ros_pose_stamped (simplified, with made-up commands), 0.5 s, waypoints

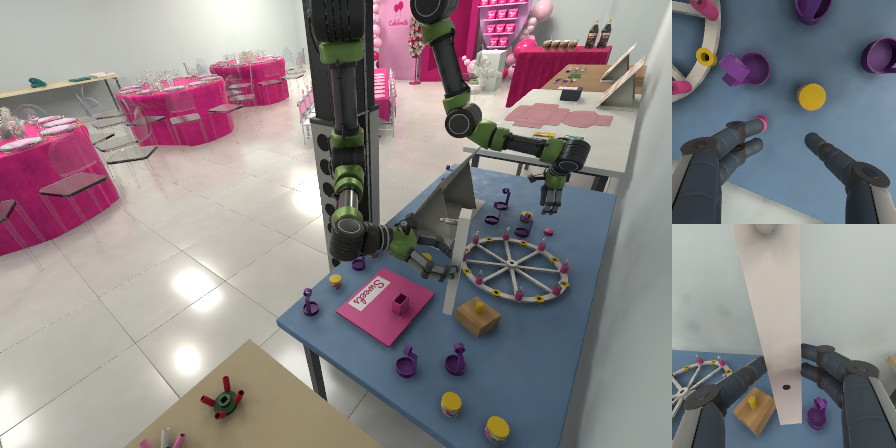R 467 -338 262, 93 25 -26, 26 -97 0, 30, tips 0 -24 144, 12 23 146, -12 23 146. L 516 336 92, 0 1 -100, -48 87 1, 44, tips 0 31 146, 12 -30 146, -12 -30 146. Base. Camera 671 -872 740, -60 58 -55, 73 67 -9
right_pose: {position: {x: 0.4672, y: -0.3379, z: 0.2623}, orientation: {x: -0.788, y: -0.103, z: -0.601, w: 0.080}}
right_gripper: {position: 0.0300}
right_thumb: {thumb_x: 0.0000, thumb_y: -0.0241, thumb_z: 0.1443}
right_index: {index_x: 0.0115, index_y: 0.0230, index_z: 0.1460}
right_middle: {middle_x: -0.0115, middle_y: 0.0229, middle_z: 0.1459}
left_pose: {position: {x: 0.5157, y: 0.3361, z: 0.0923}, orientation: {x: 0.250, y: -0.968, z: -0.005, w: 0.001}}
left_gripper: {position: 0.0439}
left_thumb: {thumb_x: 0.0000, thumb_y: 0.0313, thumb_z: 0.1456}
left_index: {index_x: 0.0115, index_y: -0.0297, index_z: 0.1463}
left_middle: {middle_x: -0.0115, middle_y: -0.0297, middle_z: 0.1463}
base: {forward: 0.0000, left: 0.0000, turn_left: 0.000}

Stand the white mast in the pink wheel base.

right_pose: {position: {x: 0.4631, y: -0.3304, z: 0.2669}, orientation: {x: -0.788, y: -0.105, z: -0.602, w: 0.078}}
right_gripper: {position: 0.0150}
right_thumb: {thumb_x: 0.0000, thumb_y: -0.0030, thumb_z: 0.1363}
right_index: {index_x: 0.0115, index_y: 0.0050, index_z: 0.1400}
right_middle: {middle_x: -0.0115, middle_y: 0.0051, middle_z: 0.1391}
left_pose: {position: {x: 0.5122, y: 0.3422, z: 0.0916}, orientation: {x: 0.251, y: -0.968, z: -0.001, w: 0.000}}
left_gripper: {position: 0.0441}
left_thumb: {thumb_x: 0.0000, thumb_y: 0.0308, thumb_z: 0.1460}
left_index: {index_x: 0.0115, index_y: -0.0298, index_z: 0.1462}
left_middle: {middle_x: -0.0115, middle_y: -0.0298, middle_z: 0.1462}
base: {forward: -0.0307, left: 0.0976, turn_left: -0.222}
